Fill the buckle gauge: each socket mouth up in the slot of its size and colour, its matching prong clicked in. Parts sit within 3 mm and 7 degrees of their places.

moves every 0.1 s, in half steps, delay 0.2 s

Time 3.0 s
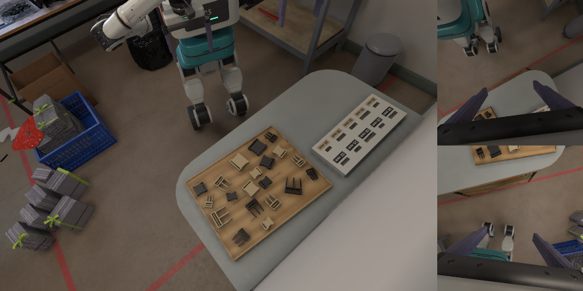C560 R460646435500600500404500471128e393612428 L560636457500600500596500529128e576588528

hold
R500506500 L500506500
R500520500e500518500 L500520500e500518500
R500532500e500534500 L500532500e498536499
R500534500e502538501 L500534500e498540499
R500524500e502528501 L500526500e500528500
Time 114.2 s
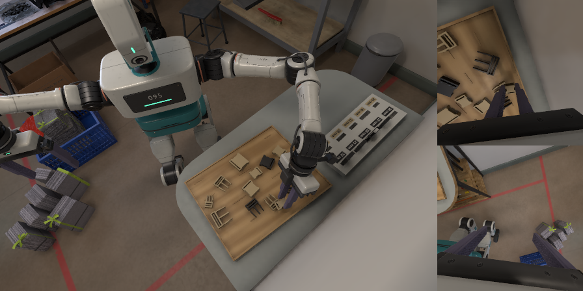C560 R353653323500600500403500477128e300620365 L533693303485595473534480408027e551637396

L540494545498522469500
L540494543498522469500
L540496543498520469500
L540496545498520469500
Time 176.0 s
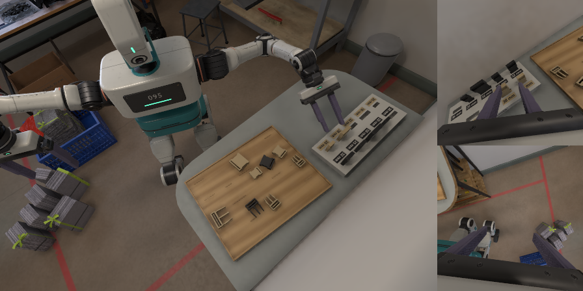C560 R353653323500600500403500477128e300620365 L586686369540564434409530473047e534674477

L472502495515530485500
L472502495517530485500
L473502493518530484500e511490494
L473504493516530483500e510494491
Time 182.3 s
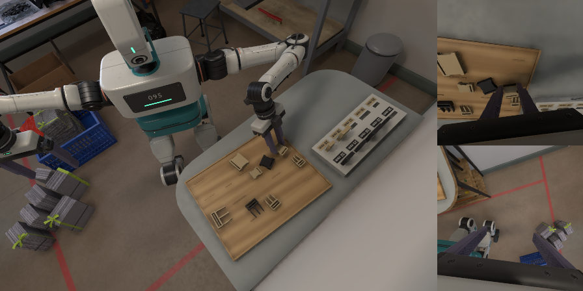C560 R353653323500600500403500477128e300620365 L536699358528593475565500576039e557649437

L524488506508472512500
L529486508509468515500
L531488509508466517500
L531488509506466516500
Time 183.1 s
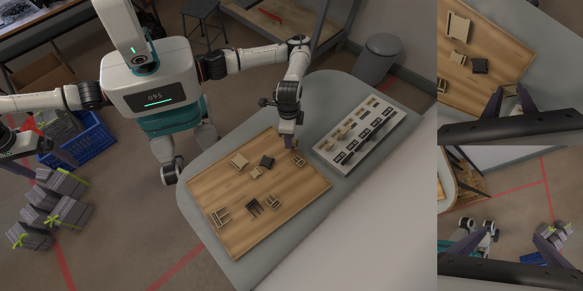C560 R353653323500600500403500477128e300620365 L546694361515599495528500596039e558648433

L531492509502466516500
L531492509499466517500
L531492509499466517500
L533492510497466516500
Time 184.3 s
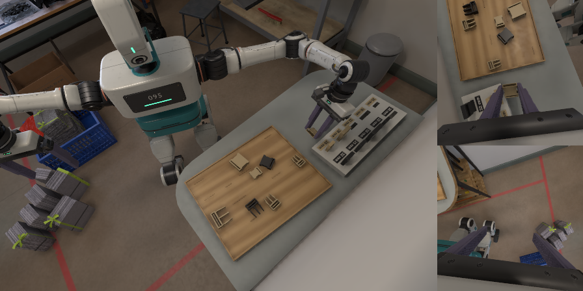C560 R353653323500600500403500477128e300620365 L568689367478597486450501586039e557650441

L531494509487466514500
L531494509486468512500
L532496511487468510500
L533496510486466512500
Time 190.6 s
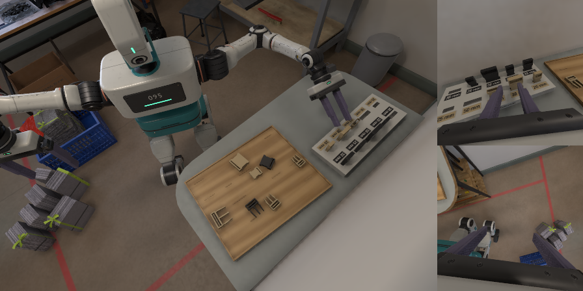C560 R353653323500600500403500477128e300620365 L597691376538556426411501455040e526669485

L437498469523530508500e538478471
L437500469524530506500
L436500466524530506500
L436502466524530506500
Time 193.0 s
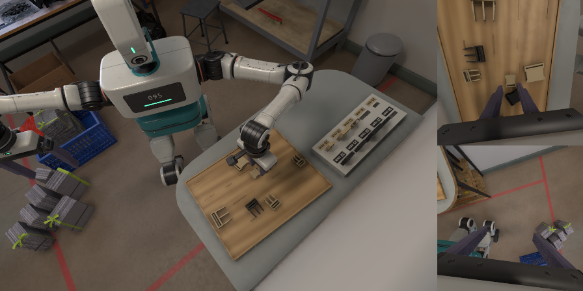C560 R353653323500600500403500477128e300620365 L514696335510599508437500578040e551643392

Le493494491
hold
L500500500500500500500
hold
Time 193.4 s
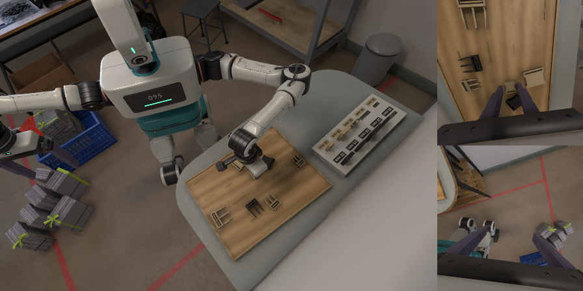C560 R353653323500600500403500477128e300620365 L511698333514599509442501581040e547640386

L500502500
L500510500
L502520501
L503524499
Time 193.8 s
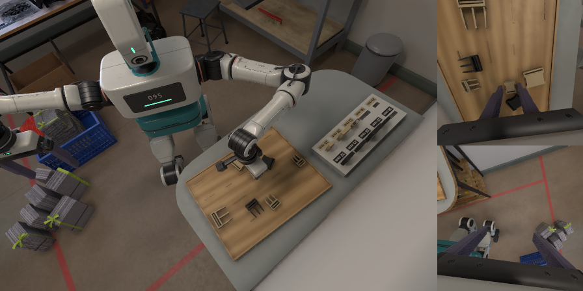C560 R353653323500600500403500477128e300620365 L511699333514599509442501581040e547640386

L500522500
L500516500
L500510500
hold
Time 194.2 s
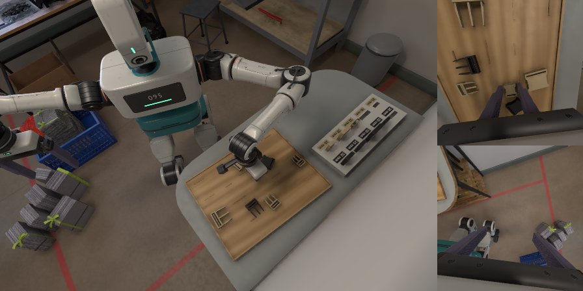C560 R353653323500600500403500477128e300620365 L511704333514599510442500581040e547642386

hold
L500500500500498500460
hold
hold
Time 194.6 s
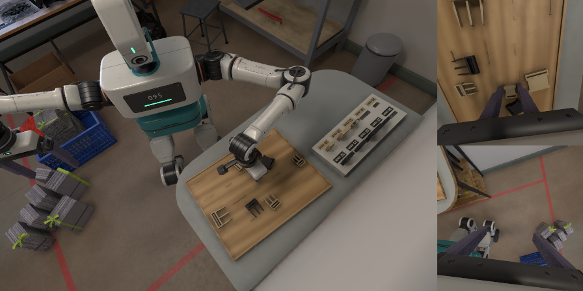C560 R353653323500600500403500477128e300620365 L511704333514599510442500581040e547642386

hold
hold
hold
L500498500
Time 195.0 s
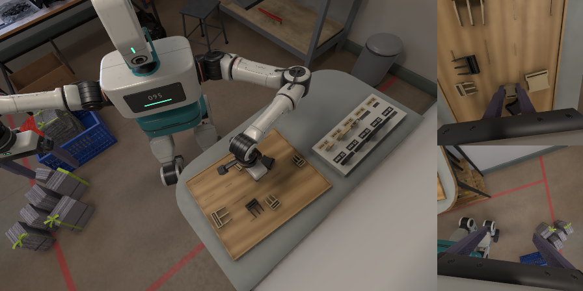C560 R353653323500600500403500477128e300620365 L511704333514599510441500581032e547642386

L500492500
L500484500
L500480500
L500480500
L500486500
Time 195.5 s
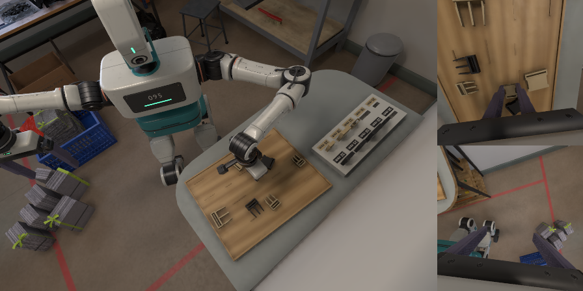C560 R353653323500600500403500477128e300620365 L511703333514599510441500581032e547642386

hold
hold
hold
L511494505498496504500
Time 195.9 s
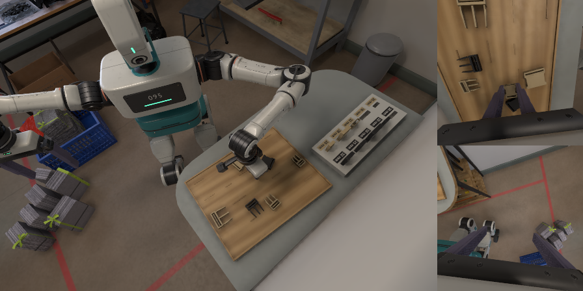C560 R353653323500600500403500477128e300620365 L511700333514599510441500581032e547641386

L521488511495492507500
L537486520491486511500
L549488527488482512500
L561488535487478516500
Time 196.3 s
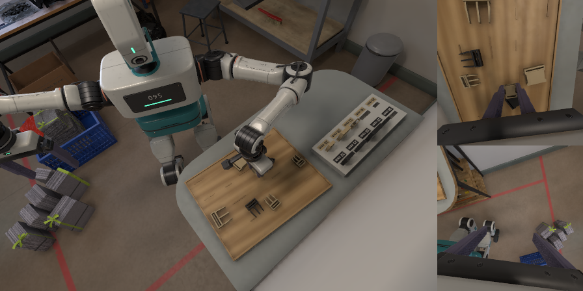C560 R353653323500600500403500477128e300620365 L514698335510599507438500578032e549641390

L569486538484476517500
L574488540482474516500
L575490543480472516500
L573492542480472516500
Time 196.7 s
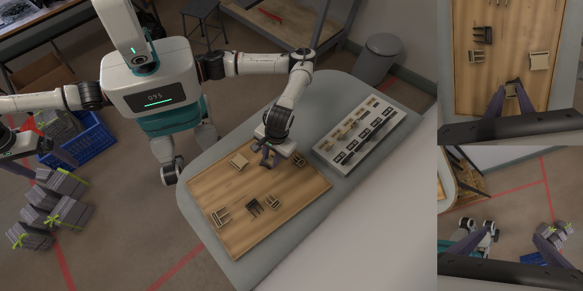C560 R353653323500600500403500477128e300620365 L528695342497600497425500566032e557644410

L574492540479474513500
L576492541478474510500
L575492543478474510500
L573494542476472510500e473524590
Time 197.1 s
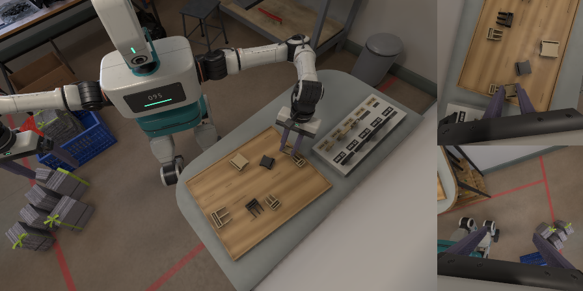C560 R353653323500600500403500477128e300620365 L543694350489598482414500552032e558649434

L574494540476472510500e469526584
L574494540475474507500e468528571
L574494540475474507500
L576496541476474505500
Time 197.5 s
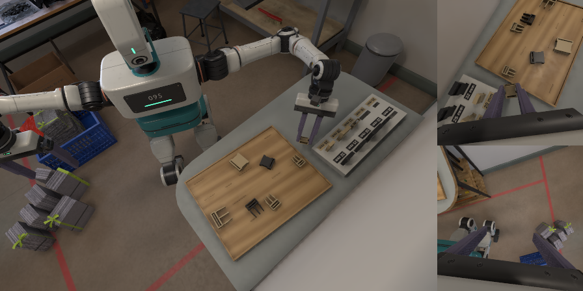C560 R353653323500600500403500477128e300620365 L561692360487591460405500531032e552654455

L576496541475472502500
L574494540475472502500
L573494542473474502500e466530540
L575496543474474500500e465534535
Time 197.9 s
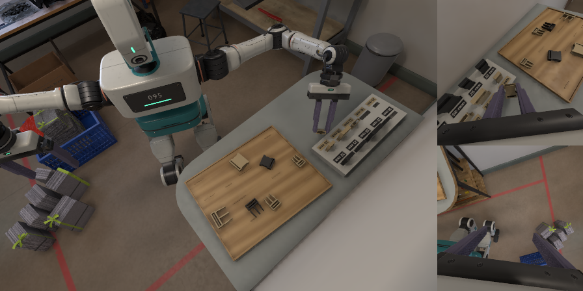C560 R353653323500600500403500477128e300620365 L578691369494581442401501511032e545659468

L576498541475472498500e468530530
L576498541475472498500e471532522
L575496543476472496500e473532519
L573498542474472494500e471536516
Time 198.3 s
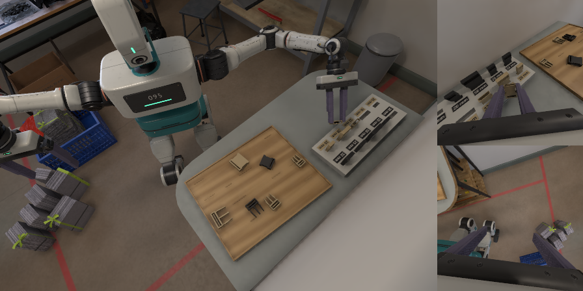C560 R353653323500600500403500477128e300620365 L594690378507568427400500491032e538665476

L574498540474472494500e474536511
L576498541475472492500e479538504
L575498543476474490500
L573502542476474490500
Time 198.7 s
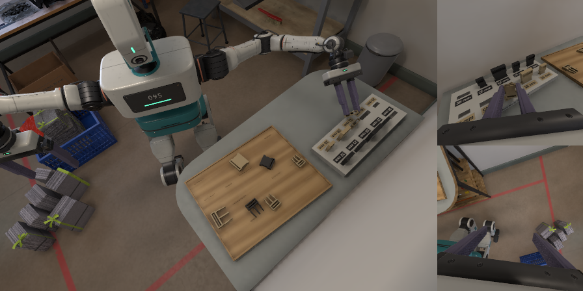C560 R353653323500600500403500477128e300620365 L611689387525552418405500470032e532673479

L574502540477472488500
L574502540479472487500e489544485
L572504541479472487500
L563506535481476488500
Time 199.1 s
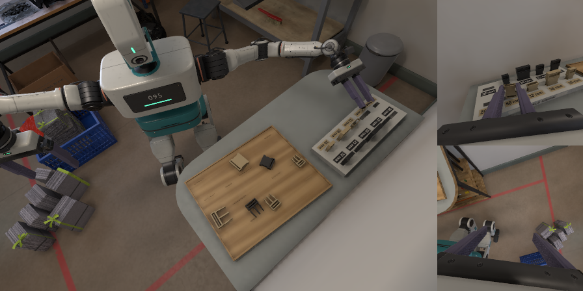C560 R353653323500600500403500477128e300620365 L625690395543536417411500454032e528681478

L551508528485482489500
L535510519491486492500
L521510513493490495500
L510506507
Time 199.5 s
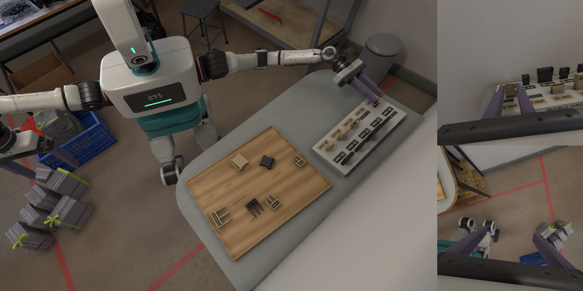C560 R353653323500600500403500477128e300620365 L640691403560520423421500439032e527690473

L504502502498498499500
hold
hold
L500504500502500501500
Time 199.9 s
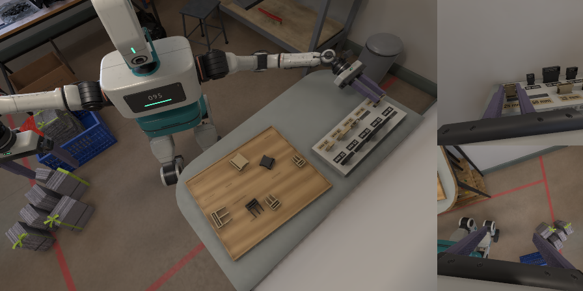C560 R353653323500600500403500477128e300620365 L642692404563517424423500436032e527693471

L499510502
L500510500
L498510499
L498510499
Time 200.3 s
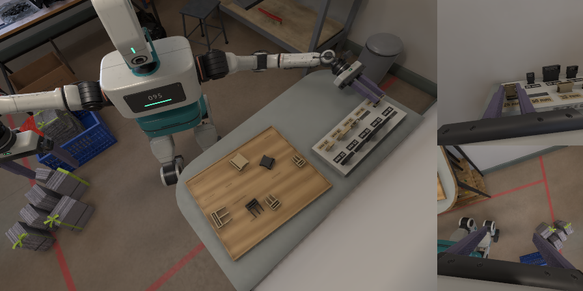C560 R353653323500600500403500477128e300620365 L642693404563517425423501436032e527693472

L500510500
L500512500
L500516500
L500514500
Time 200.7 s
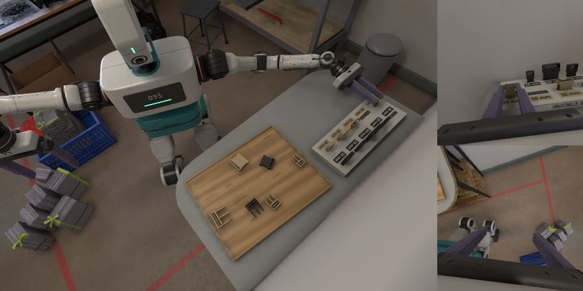C560 R353653323500600500403500477128e300620365 L642696404563517425423500436032e526694471

L500510500
L500506500
hold
L500502500
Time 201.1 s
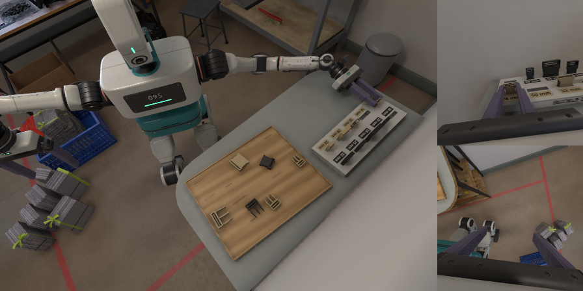C560 R353653323500600500403500477128e300620365 L642698404563517425423501436032e526695470

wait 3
L500500500500500500514
L500500500500500500508
hold
hold
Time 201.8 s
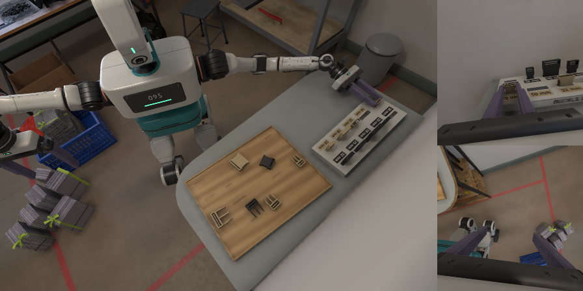C560 R353653323500600500403500477128e300620365 L642699404563517425423501436032e526695470

hold
hold
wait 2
L496488505
L491478511
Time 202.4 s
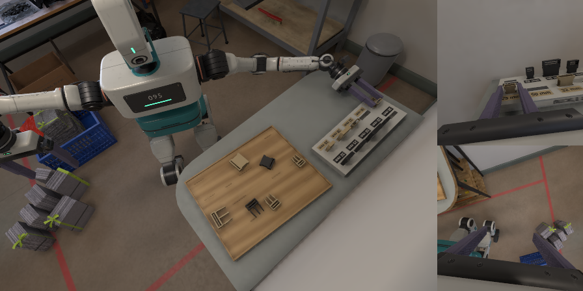C560 R353653323500600500403500477128e300620365 L642699404563517425423501436040e526695470

L484474517503506503500
L479476519508514508513e506474516
L469476522513522510500
L457476519515528511500
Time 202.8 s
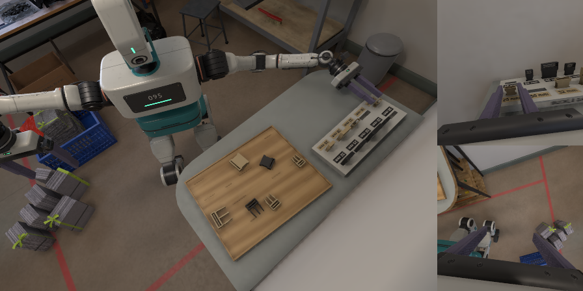C560 R353653323500600500403500477128e300620365 L640695406562519424422500437040e525693473

L450478511518530510500
L446480505520532509500
L445484501520532509500
L445486496520532509500
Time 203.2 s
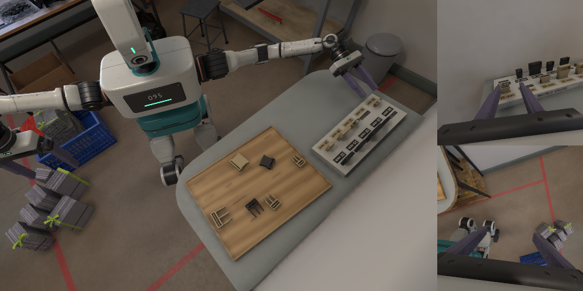C560 R353653323500600500403500477128e300620365 L631690410545532416412500453053e528684477

L445486492521530507500
L444488489519530506500
L443490487520532504500e520468493
L443492487523532503500e522470490
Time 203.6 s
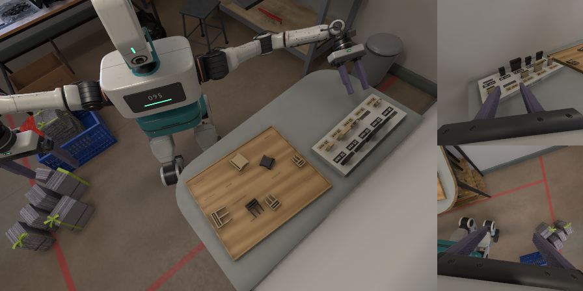C560 R353653323500600500403500477128e300620365 L619687410523547415403501475053e532673479

L443492485521532502500
L444492483521532502500
L447494482522530500500
L446494479522530499500
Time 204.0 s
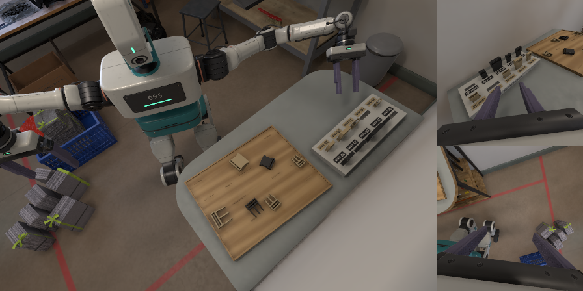C560 R353653323500600500403500477128e300620365 L607684407502560420400501498053e536667477

L446496479521532496500
L446496479519532495500
L447496477519530495500e516486483
L447496476520530493500
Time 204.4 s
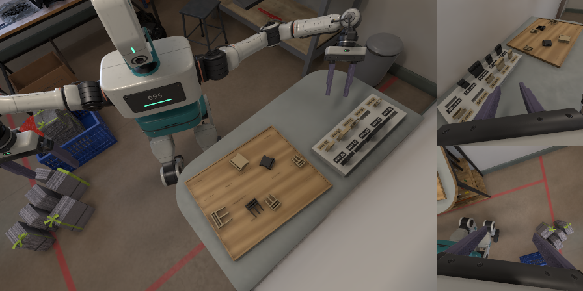C560 R353653323500600500403500477128e300620365 L595683403486573433402501522053e539660475

L447498476521532491500e515472485
L447498476519532491500e510460491
L447498476519532491500e511462489
L448498474517530490500e513472479
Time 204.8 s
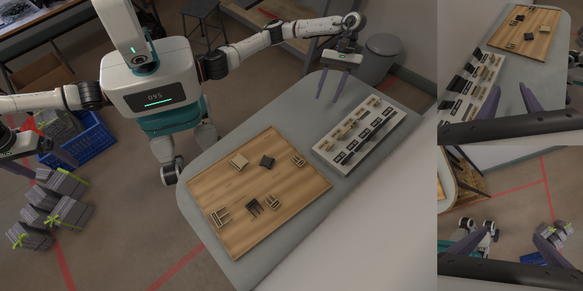C560 R353653323500600500403500477128e300620365 L584683398477582447409501541053e542656472

L449500472516530487500e513474479
L449500472516530487500e514476478
L447500471516532487500
L449502472514532487500
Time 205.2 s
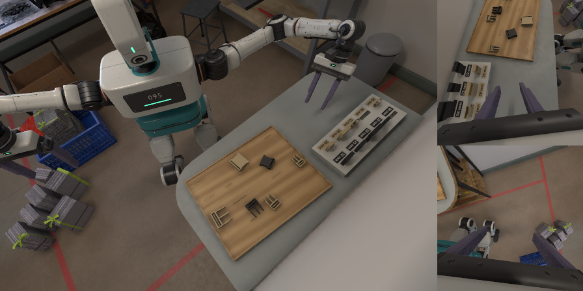C560 R353653323500600500403500477128e300620365 L573682393474590465421501561053e545649468

L449502472513530484500e522506464
L450502470511530483500
L450502468511530483500
L452504469511530483500
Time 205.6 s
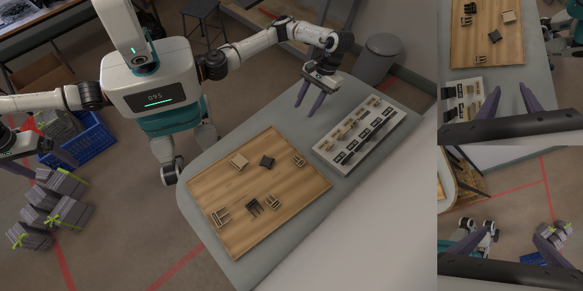C560 R353653323500600500403500477128e300620365 L561683387479596483438500578053e549647461

L452504469510532482500
L450504468508532482500
L451506466506530481500
L454508465506530481500
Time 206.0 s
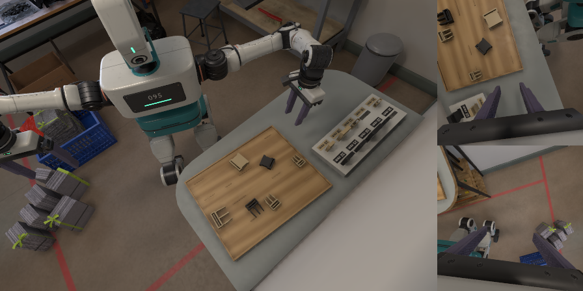C560 R353653323500600500403500477128e300620365 L549683379491600496461500592053e554648450

L459508469505528483500
Re500502500 L462508471503524484500e508496445
L465508470503524484500e504488450
L461508464501528481500e503482441
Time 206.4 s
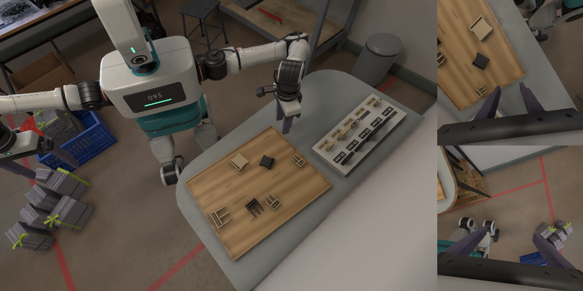C560 R353653323500600500403500477128e300620365 L539685372506600501482500598053e557649436

L457512462501530481500
L460514461500532480500
L463516460498532480500
L464518457496530479500
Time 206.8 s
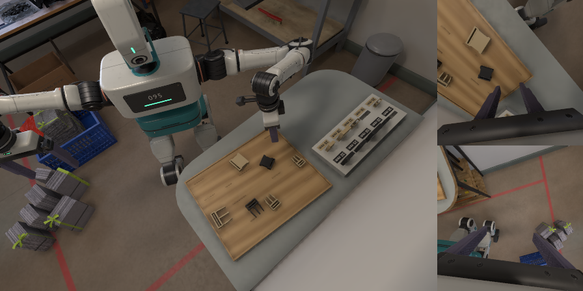C560 R353653323500600500403500477128e300620364 L531687365520598499503500600053e558646423

L469522454495530481500e492486447
L477528456494532482500e489478460
L487528460493528482500
L495526465494524484500
